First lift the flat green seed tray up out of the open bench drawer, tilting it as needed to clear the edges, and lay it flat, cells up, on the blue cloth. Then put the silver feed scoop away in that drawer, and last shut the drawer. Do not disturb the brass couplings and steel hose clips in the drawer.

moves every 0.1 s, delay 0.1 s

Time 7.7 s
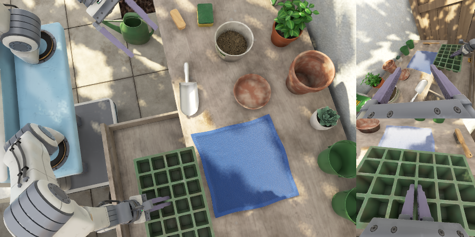C576 R494747238566573515523500403007e440629241 L476658337571547448433524430080e360608364

R563499531
R564499532500499500500
R564498532
R563498532
R563498532
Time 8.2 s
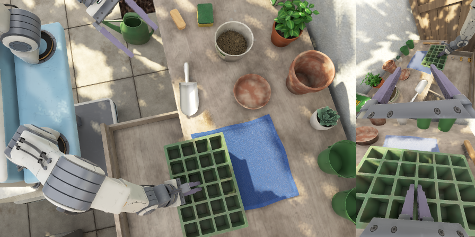C576 R521746251566574516524500403007e452634253 L476658337571547448433524430080e360608364

R563498532500499499500
R563499531
R561503530
R556508527
R541516520
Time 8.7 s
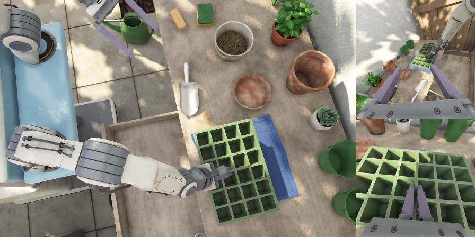C576 R547747263566573517525500403007e463644262 L476658337571547448433524430080e360608364

R526522512
R512523505
R505519502
R501511500500499500500
hold
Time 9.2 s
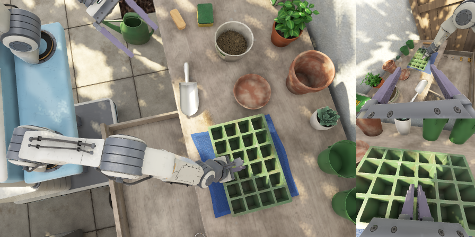C576 R557755268566573517525500403007e468652264 L476658337571547448433524430080e360608364

hold
R499501500500500500500
hold
hold
hold
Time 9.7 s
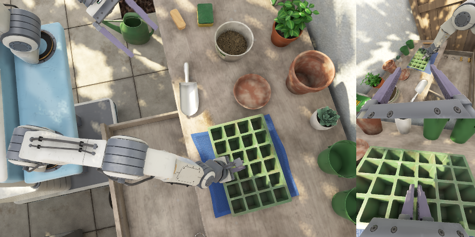C576 R557756268566573517525500403007e468653263 L476658337571547448433524430080e360608364

hold
R500501500500500500525
hold
hold
hold
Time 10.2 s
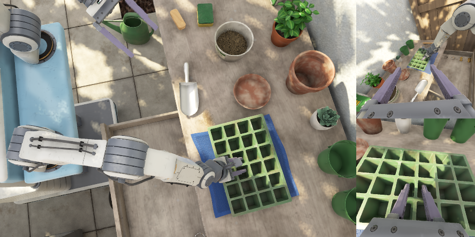C576 R556756268566573517525500403032e468653263 L476658337571547448433524430080e360608364

R498493499
R494483498
R488469496
R482458495
R473454491
R461457486500498500500
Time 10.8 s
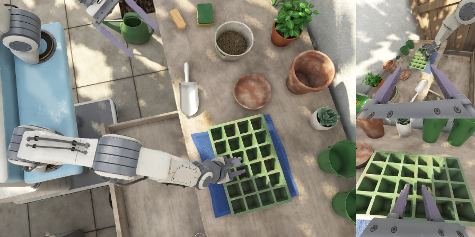C576 R552746266566573517525500403032e461642263 L476658337571547448433524430080e360608364

R450471481501497500495
R443490476501495499500
R439507473501494499500 L502506501500501501500
R437516471501493499500 L506517501501504502500
R437518471501493499495 L512533503501507504500
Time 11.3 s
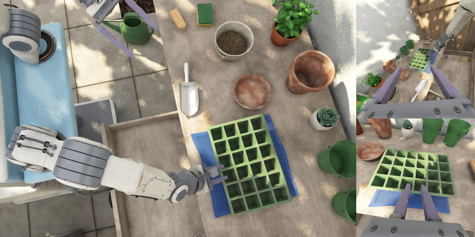C576 R531738258566572521531500405027e450631255 L476659337571547447432524431080e362608364

R437518471501493499500 L517548504502511505500
R438518472501493498500 L521559505502513506500
R437518472501493498500 L523565505503514507500
R437519472501494499495 L524567506503515507500
R437519471501494499500 L524567506503515508500
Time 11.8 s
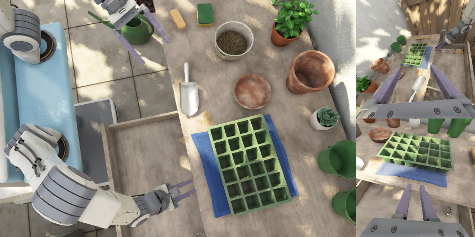C576 R504746246565570529540500408017e442632239 L484680338557554438420520444080e389608367

R437518471501493499500 L523568506503515508500
R437518472501493499500 L523568506503515508500
R437518472501493499494 L523568506503515507500
R437519472501493499500 L523568507503515507500
R437518471501493499500 L523568507503515507500
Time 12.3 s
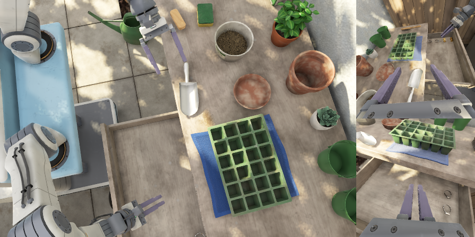C576 R477754234564568536548501413011e429638219 L494708341536562431408513464080e421621374

R437518471501493499500 L523567508503514508500
R437518471501494499497 L522566507503514508500
R437519471501494499500 L521564507503514507500
R437519471501493499497 L518556506502512506500
R437519471501493499500 L514543505502509505500
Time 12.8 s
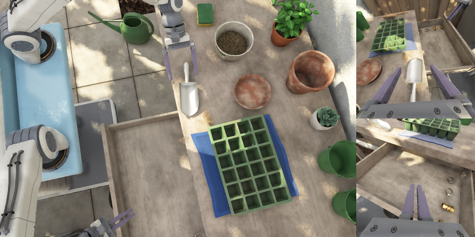C576 R451761223562566542556501417000e407647204 L504736343513568428401503485080e444645379

R438518471501493499500 L509528503501506503500
R440518472501494499500 L505514502
R448516476500494499500
R459512482
R473508488500497500500
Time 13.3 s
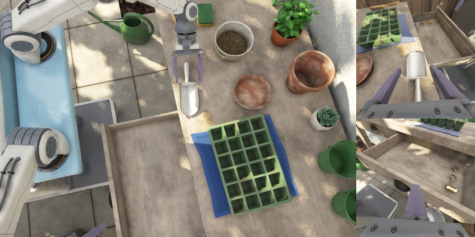C576 R426768212559564549564500423000e388657199 L507745344505569428400500492080e448654379

R486504494
hold
hold
L500500500
hold
L500501499
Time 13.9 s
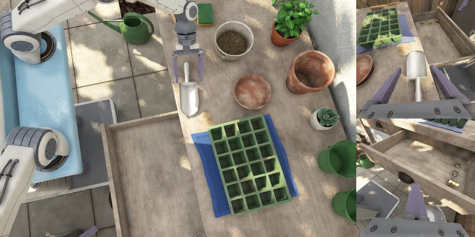C576 R421770210558564550565500424000e386659198 L507745344506569428400500492080e448654379

L501508495
L502517491
L502524488500501500500
L502527487
L502525489
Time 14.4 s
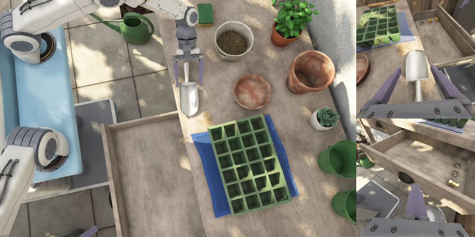C576 R421770210558564550565500424000e386659198 L507752341505569428400500493080e451658378

L501522490
L501519492
L501516494
L500511496
hold
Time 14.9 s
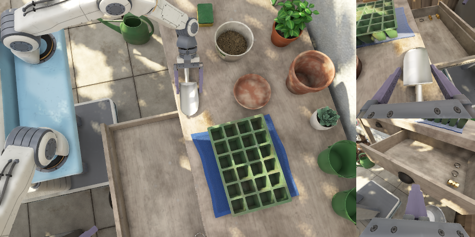C576 R421770210558564550565500424000e386659198 L508760338505569428400500493080e453664376

hold
L500500500500500500460
L500500500500500500460
L500500500500500500490
L500500500500500500490
L500499500500500500490
L500492500
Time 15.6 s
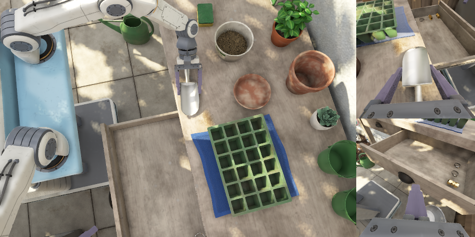C576 R421770210558564550565500424000e386659198 L508760337505569428400500493072e453664376

L500483500
L500474500
L500470500
L500473500
L500478500
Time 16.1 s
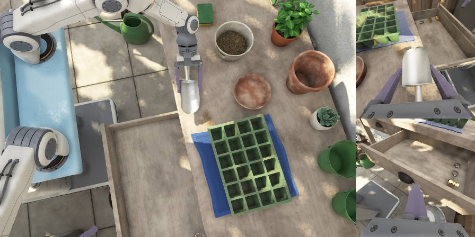C576 R421770210558564550565500424000e386659198 L508751337505569428400500493072e451657376

L500486500
hold
hold
hold
hold
L495500491
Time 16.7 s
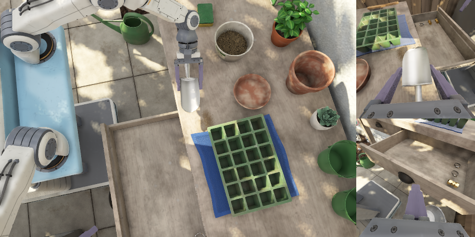C576 R421770210558564550565500424000e386659198 L508748337505569428400500493072e450655375

L490501479500499500500
L483502463500498500500
L478503451500497500500
L474504444500497500500
L471504441500497500500
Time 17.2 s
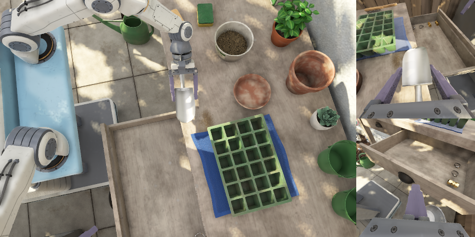C576 R421770210558564550565500424000e386659198 L501749323507569428401500490072e448649367

L471504440500497500500
L471504440500497500500
L471504439500497501500
L471504439500496501500
L471504439500496500500
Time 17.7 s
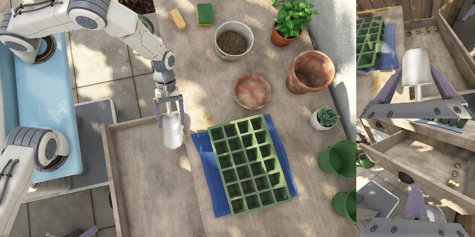C576 R421770210558564550565500424000e386659198 L488751297510569429401500485072e443644351

L471504440500496500500
L471507441500497500500
L472513442500497500500
L475524447500497500500
L478534454
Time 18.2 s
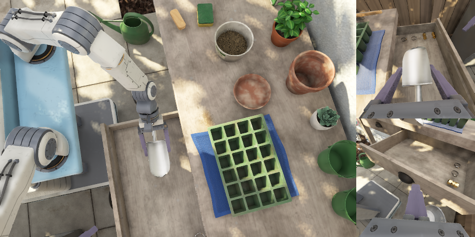C576 R421770210558564550565500424000e386659198 L476755273514570430402500480072e437645333

L484545466500498500500
L489553476
L493558487
L496559494
L499559498
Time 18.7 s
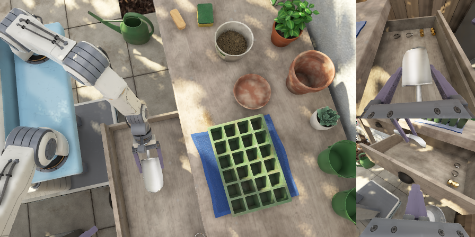C576 R421770210558564550565500424000e386659198 L471777263515570430402500479072e441663322

L500558500
L500551500
L499542501
L499530501
L500521501
